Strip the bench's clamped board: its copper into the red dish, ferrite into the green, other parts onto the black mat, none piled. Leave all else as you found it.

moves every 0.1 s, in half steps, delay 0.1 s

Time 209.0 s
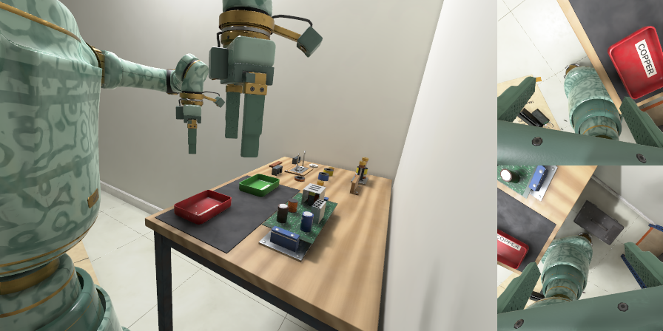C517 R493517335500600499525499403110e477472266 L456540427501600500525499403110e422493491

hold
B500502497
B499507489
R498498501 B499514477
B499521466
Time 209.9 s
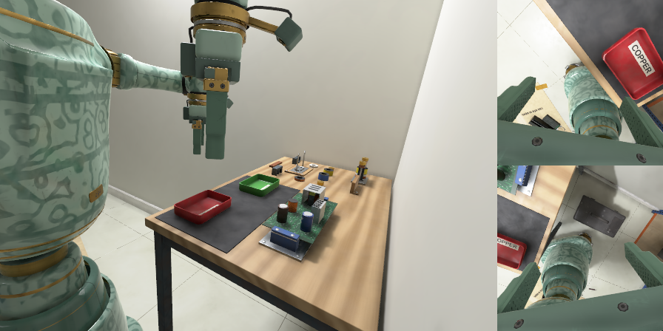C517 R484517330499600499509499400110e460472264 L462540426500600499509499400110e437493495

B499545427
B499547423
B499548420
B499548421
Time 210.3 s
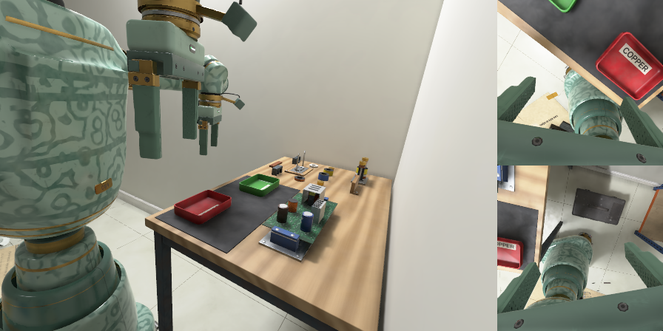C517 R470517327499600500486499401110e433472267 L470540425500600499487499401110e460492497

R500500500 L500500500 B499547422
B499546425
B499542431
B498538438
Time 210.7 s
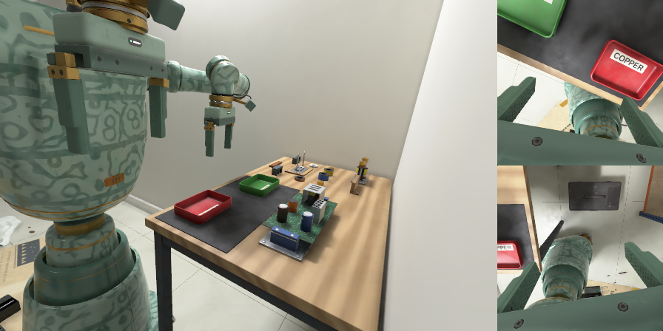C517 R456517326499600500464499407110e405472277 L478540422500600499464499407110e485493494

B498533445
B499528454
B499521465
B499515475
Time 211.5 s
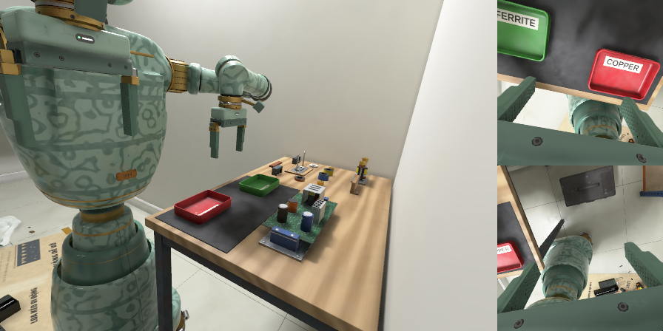C517 R444517328499600500447499415110e382472291 L484540418500600499447499415110e507493486

hold
hold
L509498499500506500500
L519498496500514500500
L533498492500524500500
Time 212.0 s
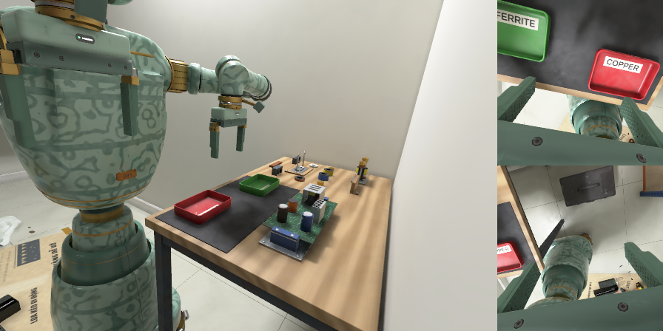C517 R444517328499600500447499415110e383472291 L485540418500600499446499416110e507493487

L545498489500532500500
L552496490500536500500
L552496490500538500500
L552496490500538500500
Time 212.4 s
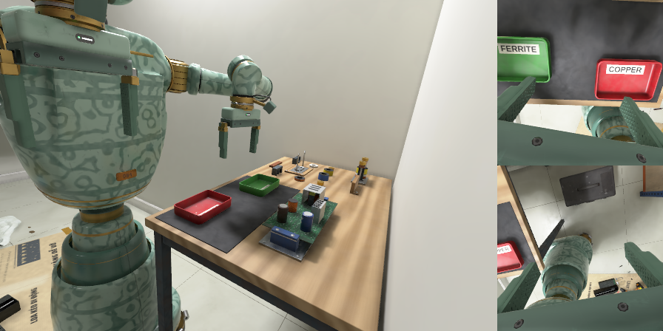C517 R444517328499600500447499415110e383472291 L494540415499600499429499429110e507494487

L551498488500538500500
L553498487499538498500
L553496487501538497500e501518483
L554496489502538499500
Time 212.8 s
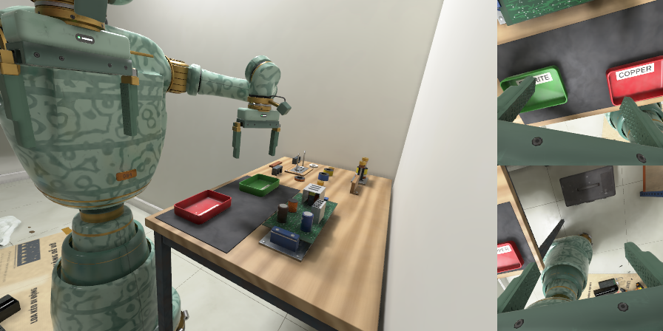C517 R444517328499600500447499415110e383472291 L505539413499600499412499452110e507497485

L554496489500538500500
L551496488499538498500
L552496490499538498500
L554496489499540498500
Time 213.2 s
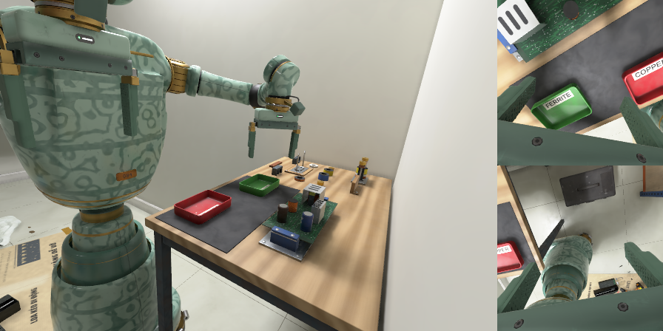C517 R444517328499600500447499415110e383472291 L518538410499600500402499483110e507500479

L553498487500538500500
L551498488500538500500
L551496488499538498500
L554494489501538497500
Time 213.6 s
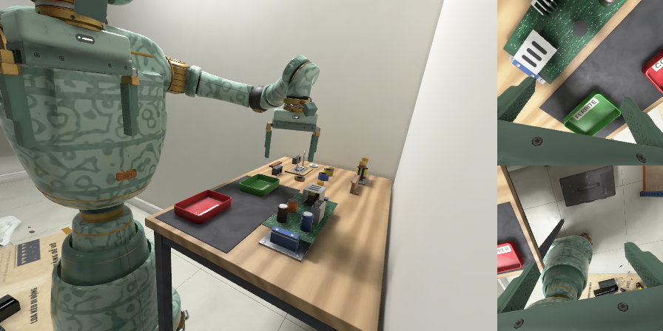C517 R444517328499600500447499415110e383472291 L530538407499600500401499512110e507503473

L553494487501538497500e498514457
L551494488499536498500
L547498488500534500500
L539498491500528500500
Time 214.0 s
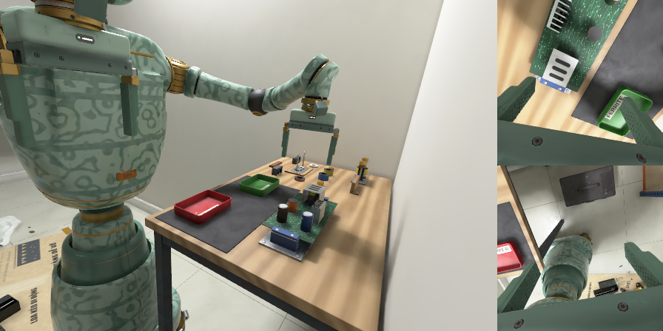C517 R444517328499600500447499415110e383472291 L540537405499600500407499536110e507504466

L531496493499522498500e500488477
L523496496501516497500e500486488
L515496498501512497500e500494488
L508498498
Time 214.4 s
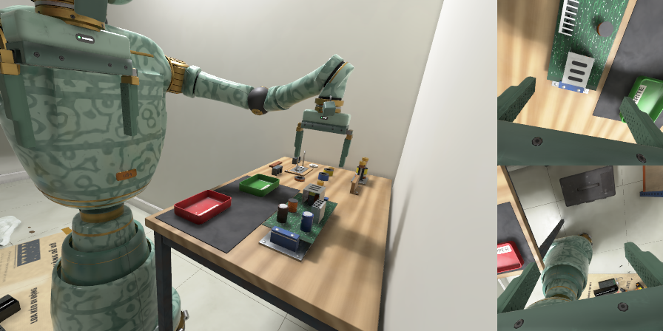C517 R444517328499600500447499415110e383472291 L547537404499600501415499552110e507503459

hold
hold
L498498501
hold
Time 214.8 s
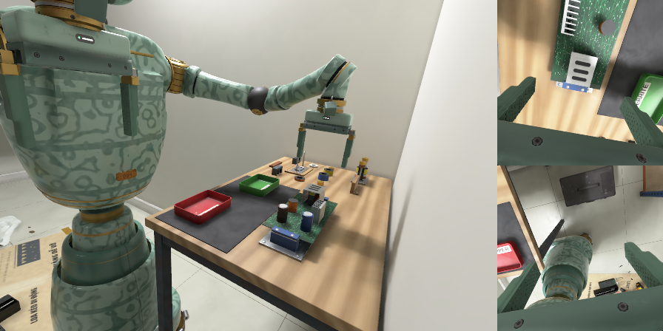C517 R444517328499600500447499415110e383472291 L548536403500600500416499554110e507503459

hold
L498498501
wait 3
R500504500 L500504500e504496507
R500518500e501508497 L500518500e511496514
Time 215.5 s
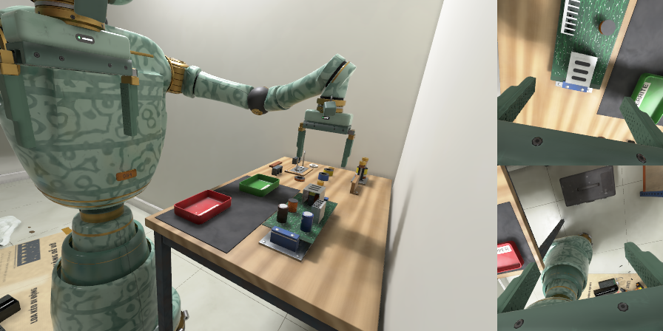C517 R444517328499600500447499415110e383472291 L548536403500600500416500554110e507503459

R500532500e502516496 L500532500e516504519
R500534500e501522495 L501534502e516510519
R498522501e501518495 L500520500e514504515
R497506502 L498502501e506492510
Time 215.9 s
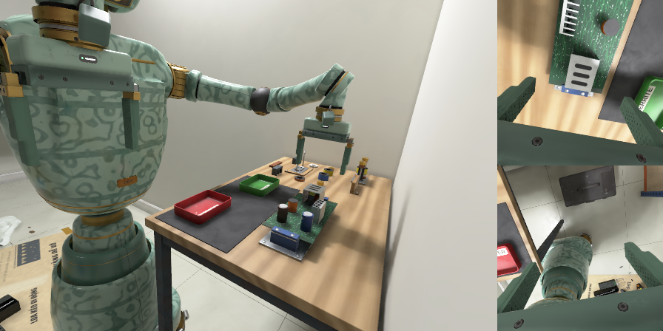C517 R444524328499600500447499415110e383477290 L548543403500600501415499553110e510503463

hold
R498496501
hold
hold
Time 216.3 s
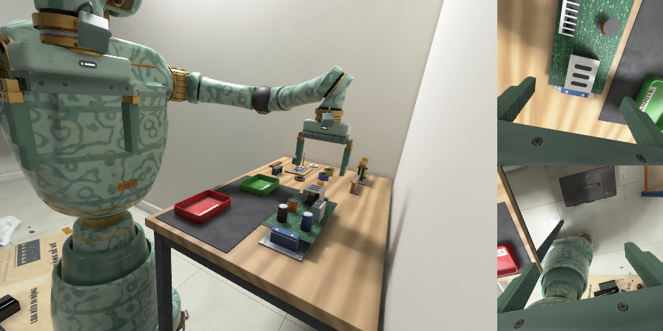C517 R444524328499600500447499415110e383476290 L548543403500600500416500554110e510502463

L497512499500500500460
L495526499499500498460
L493544497497500499468
L495554496
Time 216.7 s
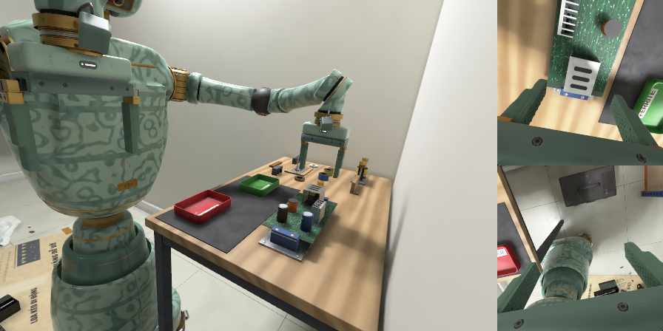C517 R444524328499600500447499415110e383476290 L548546403500600500416500554070e510504464

L496554498500500500500
L497544499
L498530501
L498520501
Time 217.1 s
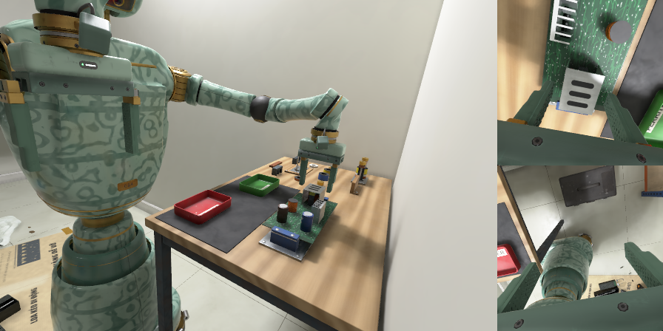C517 R444524328499600500447499415110e383476290 L547557402500600500415500553066e509510464

L498510501
hold
hold
L500498500500500500469
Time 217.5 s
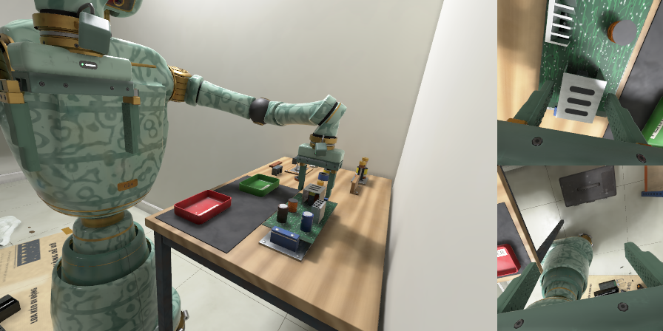C517 R444524328499600500447499415110e383476290 L547560402500600500415500553066e509512464

hold
hold
hold
hold
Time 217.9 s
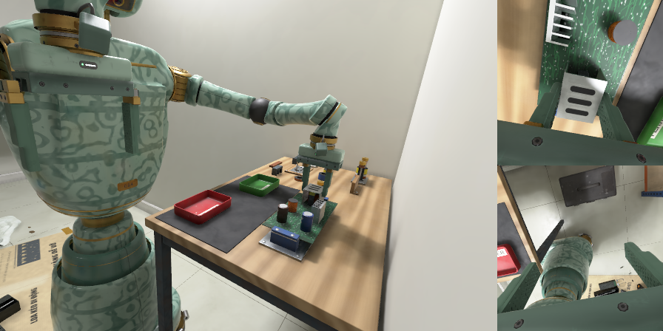C517 R444524328499600500447499415110e383476290 L547559402500600500415500553046e509512464

L498490501
L498478501
L498458501
L498440501
L497434499
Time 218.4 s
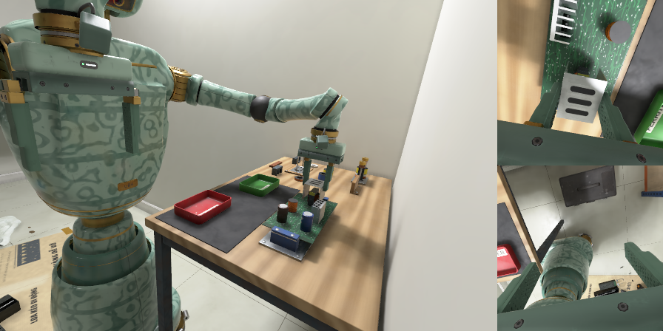C517 R444524328499600500447499415110e383476290 L547554402500600499415501553046e509510464

L494430501
L478446506
L458476511
L439514515
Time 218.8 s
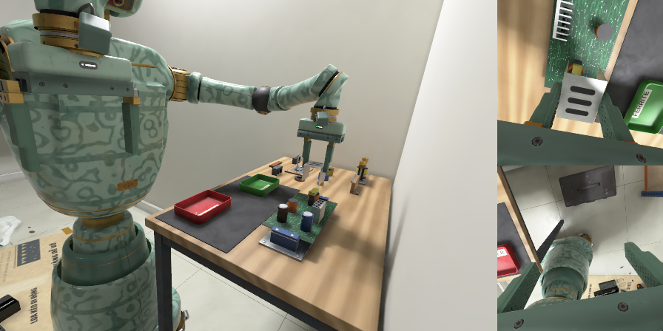C517 R444524328499600500447499415110e383476290 L544542403501600500415501553046e511502465

L424540517
L415554521
L413556522
L421556519
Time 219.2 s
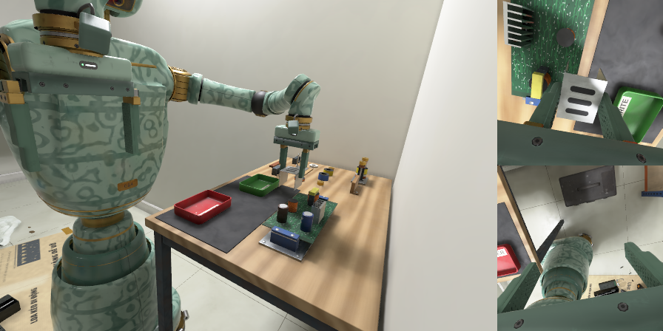C517 R444524328499600500447499415110e383476290 L528550407501600500415501553046e510506475

L435554516
L455556511
L474552506
L488540503
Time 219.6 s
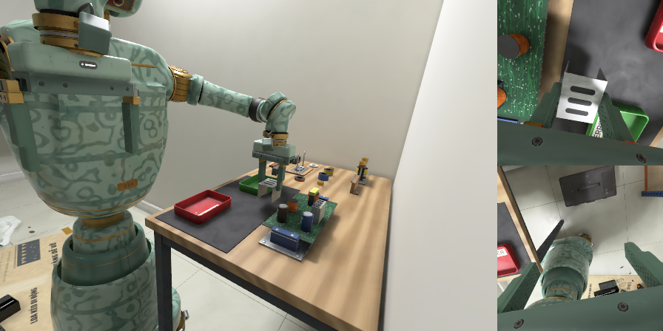C517 R444524328499600500447499415110e383476290 L516563410500600500415500553046e507514482

L496526500
L498512501
hold
hold
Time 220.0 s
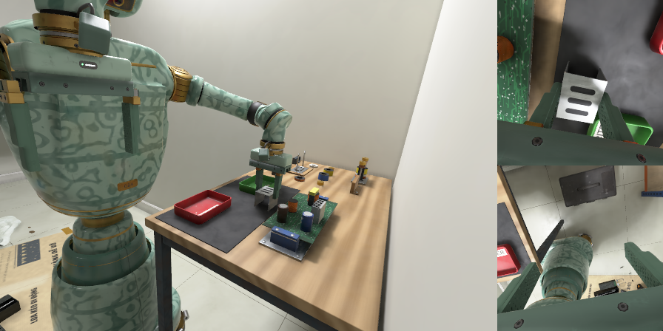C517 R444524328499600500447499415110e383476290 L515567410500600500415500553046e507516482

hold
L500500500500500500514
hold
hold
hold
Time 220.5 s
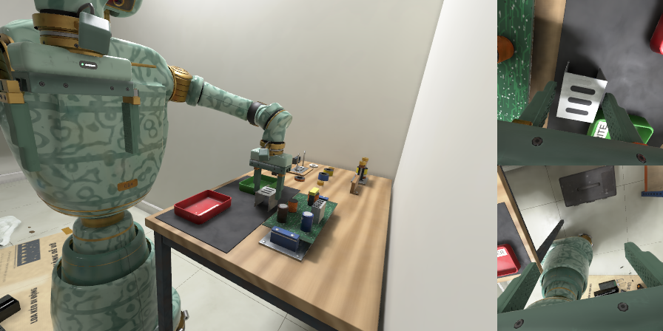C517 R444524328499600500447499415110e383476290 L515567410500600500415500553060e507516482

L498490501
L500476500
L502456496
L507438489
L519436473
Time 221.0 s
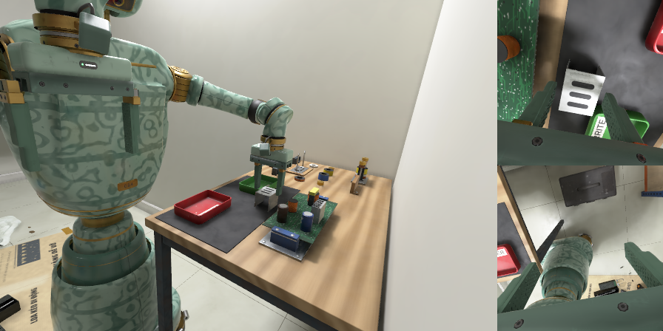C517 R444524328499600500447499415110e383476290 L516561409500600500415500553060e508511481

L533452454
L545472438500500500484
L551484430
L545504436
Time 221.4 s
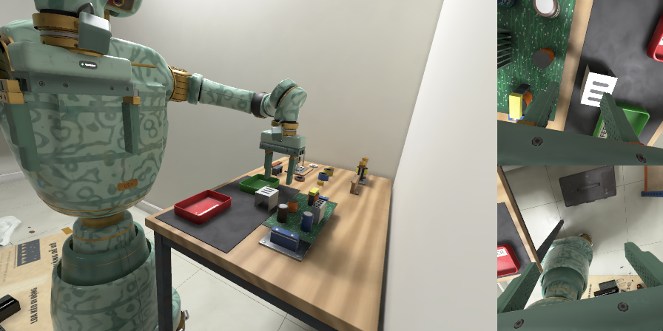C517 R444524328499600500447499415110e383476290 L522552401500600500415500553044e510507471

L535528449
L521546469
L509552488
L502546499e492538498
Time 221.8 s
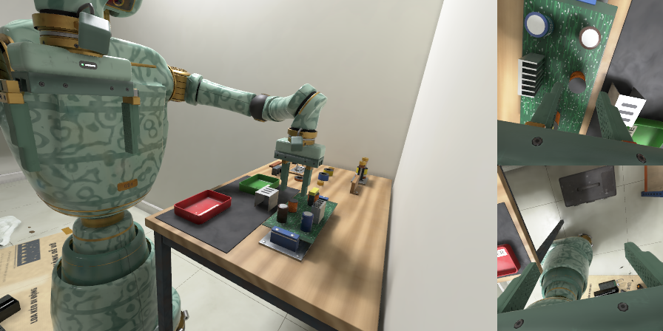C517 R444524328499600500447499415110e383476290 L530556390499600500415499553044e509509459

L498534501e494530501
L498520501
hold
hold
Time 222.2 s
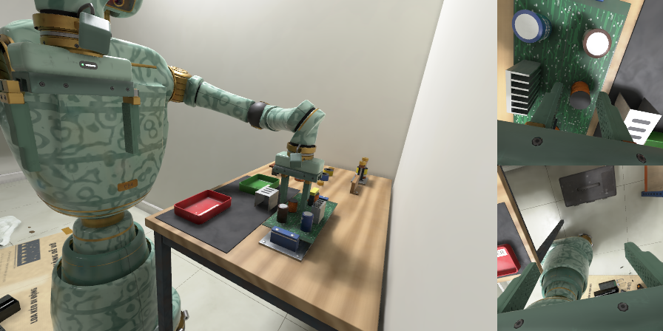C517 R444524328499600500447499415110e383476290 L530564389500600500415500553044e508515458

hold
L500500500500500500469
hold
hold
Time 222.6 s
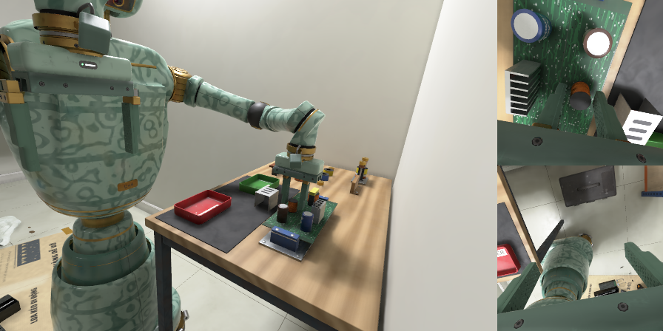C517 R444524328499600500447499415110e383476290 L530564389500600500415500553024e508515458

hold
L500494500
L500484500
L500468500
L496456500
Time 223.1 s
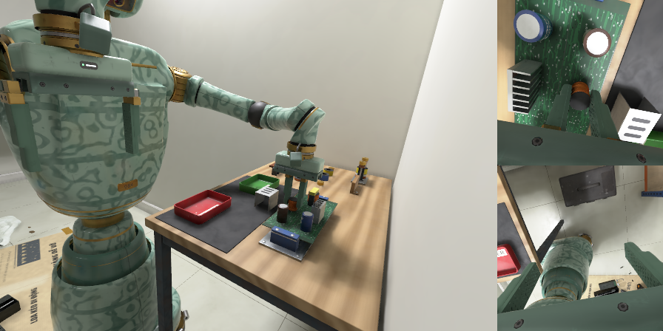C517 R444524328499600500447499415110e383476290 L530561389500600500415500553023e508513458

L482460501
L459476501
L433490501
L408498499500500500500
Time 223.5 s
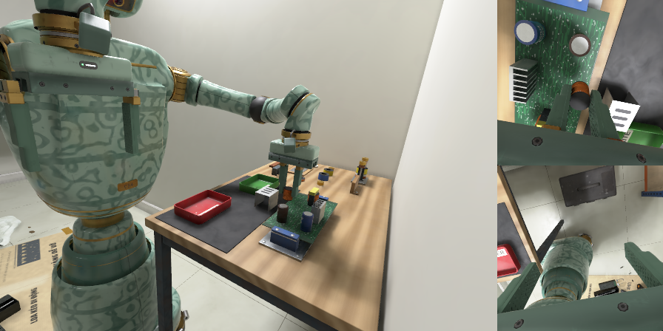C517 R444524328499600500447499415110e383476290 L524556389500600500415500553023e509510460

L394502498
L391504500
L391504500
L390504498
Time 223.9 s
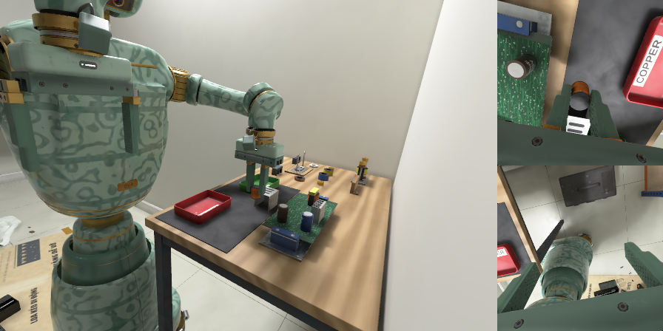C517 R444524328499600500447499415110e383476290 L502557389501600500415501553023e509509461

L390504498
L390504498e494504466
L397512499498500501500
L407526500
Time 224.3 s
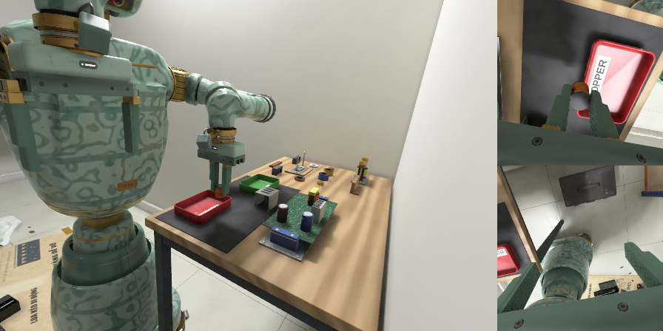C517 R444524328499600500447499415110e383476290 L480558389501600500415501553023e509509456

L428540501
L458548500
L479546501
L492536502
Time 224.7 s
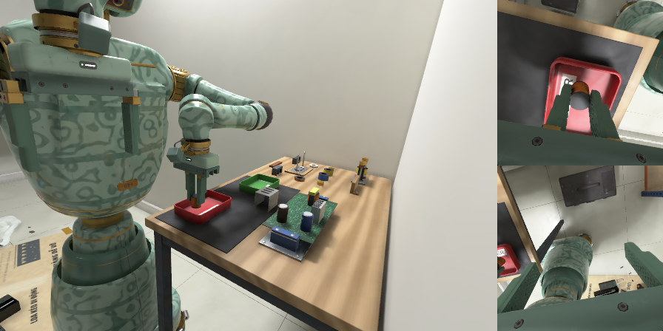C517 R444524328499600500447499415110e383476290 L467567389500600500415500553023e506514450

L498522501
L500508500
hold
hold
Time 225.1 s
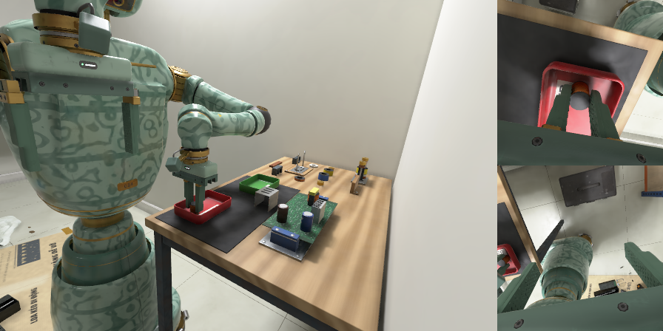C517 R444524328499600500447499415110e383476290 L466571389500600500415500553023e505518450

L500498500500500500514
hold
hold
hold
L498488501
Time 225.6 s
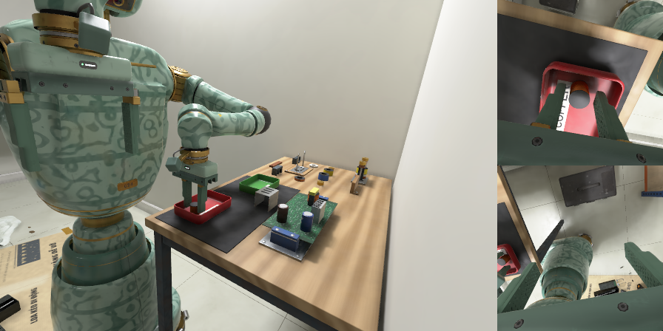C517 R444524328499600500447499415110e383476290 L467571389500600500415500553037e505518450

L498470501
L506450499
L519436496e511456498
L543442490
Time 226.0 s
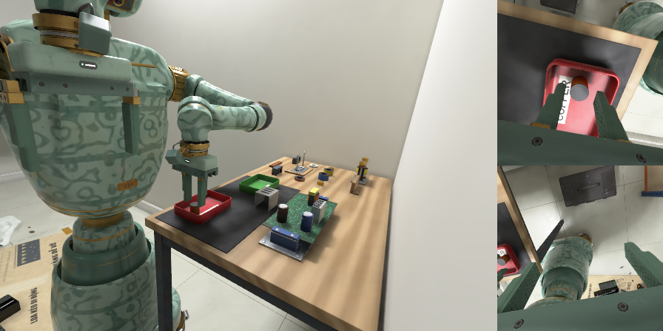C517 R444524328499600500447499415110e383476290 L467565388500600499415501553037e506513449

L575460481
L600474475500500500507
L608478475
L608480475e501496502
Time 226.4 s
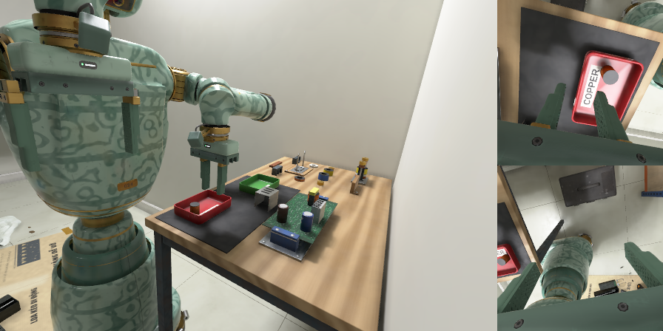C517 R444524328499600500447499415110e383476290 L484555384500600499415500553044e509507453

L608480475e499500494
L608480475502500499500e497498483
L607480473
L595490476
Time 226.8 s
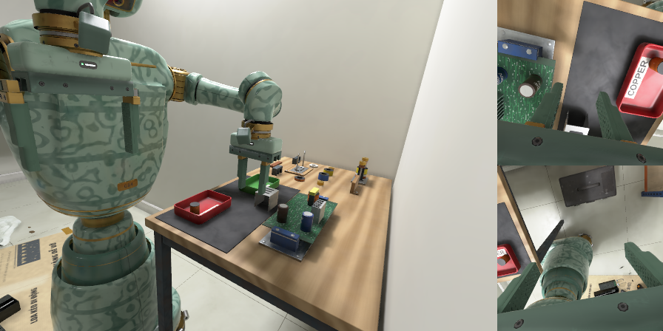C517 R444524328499600500447499415110e383476290 L508550379499600500415499553044e508506450

L571508483
L546532491
L519552496
L503556498
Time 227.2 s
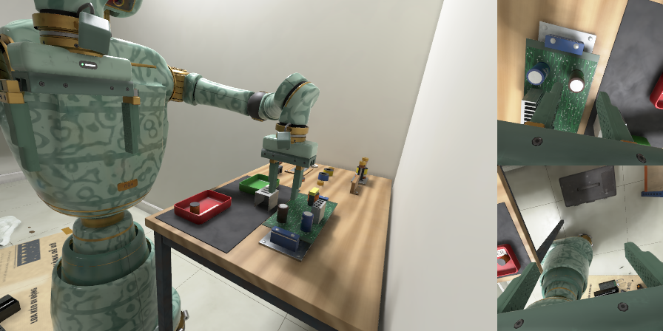C517 R444524328499600500447499415110e383476290 L521552376499600500415499553044e507508446

L497544499
L498524501
L498510501
hold
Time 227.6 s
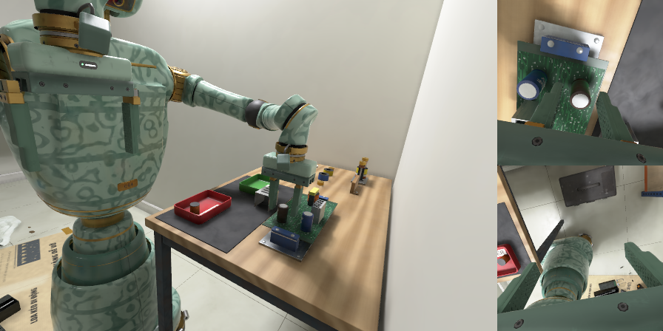C517 R444524328499600500447499415110e383476290 L521562375500600500415500553044e506514446

hold
L498498501500500500468
hold
hold
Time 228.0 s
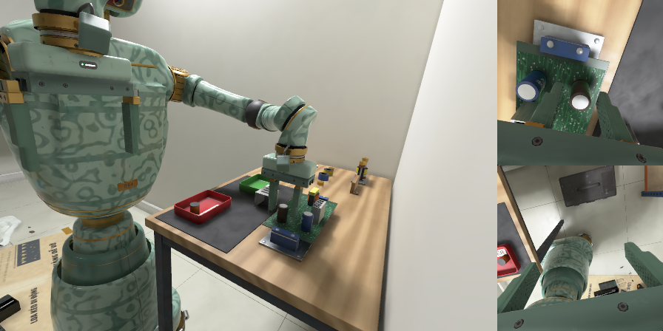C517 R444524328499600500447499415110e383476290 L521562375500600500415500553025e506514446

hold
L500494500
L500484500
L498468501
L497450502
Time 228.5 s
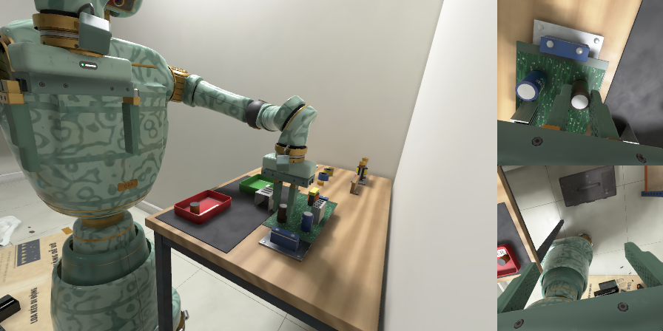C517 R444524328499600500447499415110e383476290 L521562375500600500415500553023e506513446

L481468507
L456492512
L432516519500500500500
L417530524
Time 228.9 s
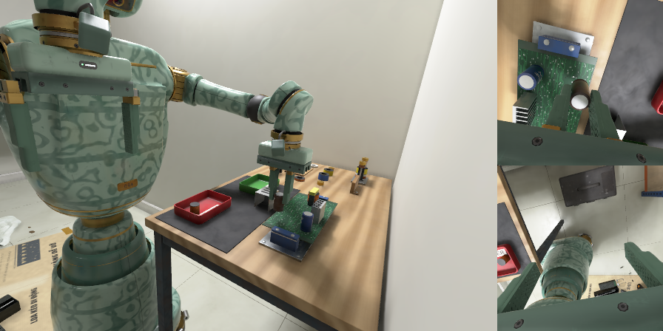C517 R444524328499600500447499415110e383476290 L517555377500600500415500553023e507509448

L425540522
L446550516
L470550509
L486540504e491534505
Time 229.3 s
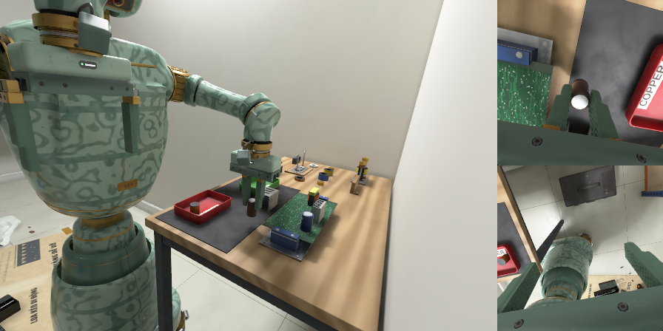C517 R444524328499600500447499415110e383476290 L502565381500600500415500553023e507516453

L494524501
hold
L500500500
hold
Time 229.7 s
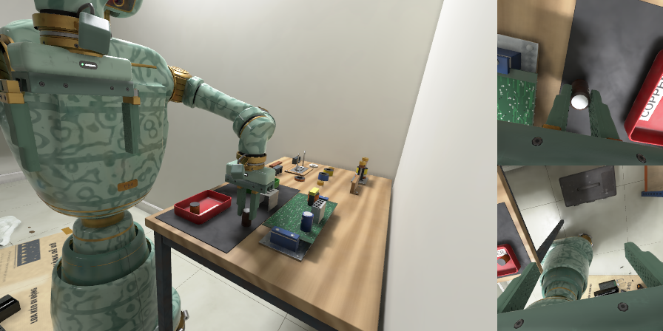C517 R444524328499600500447499415110e383476290 L501570381500600500415500553023e506519453

hold
L500498500500500500515
hold
hold
hold
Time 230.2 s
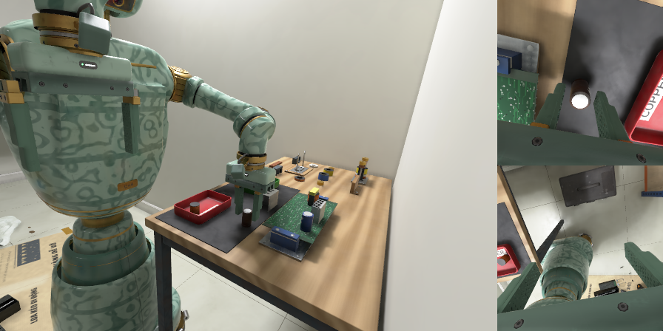C517 R444524328499600500447499415110e383476290 L501570381500600500415500553038e506519453

L498492501
L500476500
L504454500
L511432496
L532428488
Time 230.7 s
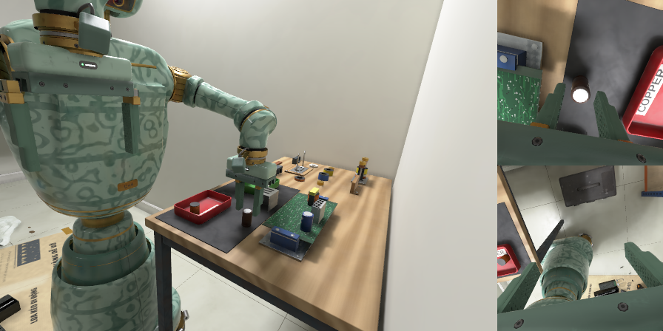C517 R444524328499600500447499415110e383476290 L501565381500600500415500553038e507516453

L557444475
L578460467500500500506
L588470464
L589476465
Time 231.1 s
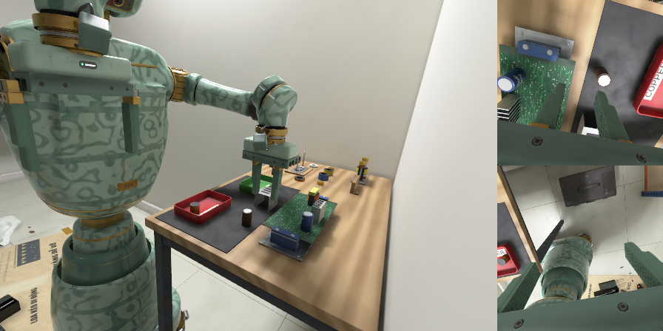C517 R444524328499600500447499415110e383476290 L512552376500600500415500553040e508507448

L588480464
L573500470
L551530481
L531548489
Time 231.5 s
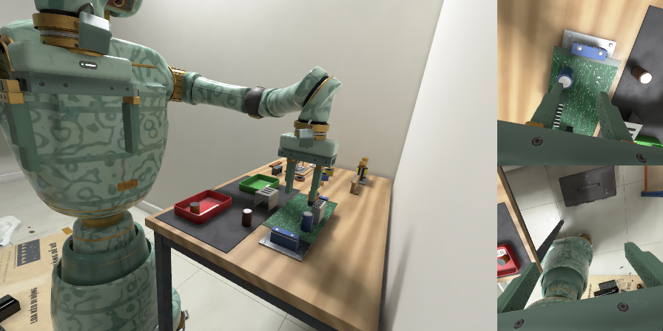C517 R444524328499600500447499415110e383476290 L531550368499600500415499553044e503505434

L514554496
L503548501
L498536501
L500520500
